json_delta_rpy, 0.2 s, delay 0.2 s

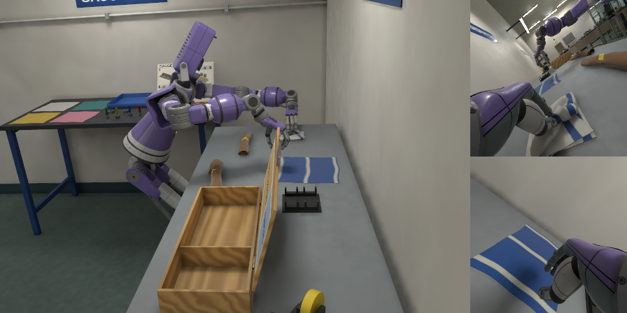R 569 -365 983, 0 0 -100, 100 0 0, 30, tips 15 24 124, 21 69 126, 4 70 125, -13 70 122. L 628 108 893, 0 -42 -91, 0 91 -42, 0, tips 20 -44 123, 21 -58 127, 4 -44 121, -12 -48 122. Base. Camera 611 -2105 1628, -12 92 -37, 99 10 -6

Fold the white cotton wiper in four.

{"right": {"grip": 0.31}, "left": {"grip": 0.45, "thumb": {"thumb_x": -0.6, "thumb_y": 6.1, "thumb_z": 0.3}, "index": {"index_x": 0.0, "index_y": -4.8, "index_z": -1.0}, "middle": {"middle_x": -0.1, "middle_y": -6.0, "middle_z": 0.0}, "ring": {"ring_x": 0.8, "ring_y": -3.0, "ring_z": -0.8}}}
